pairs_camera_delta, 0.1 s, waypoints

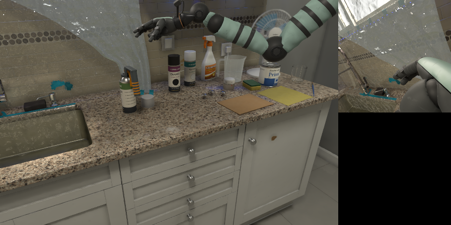R -102 -309 979, -73 66 -16, -56 -44 71, 96, tips 15 -13 123, 26 106 124, 5 106 125, -11 40 66, -27 38 59. Base. Camera 1405, -3 -90 -44

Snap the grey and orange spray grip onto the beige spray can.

done
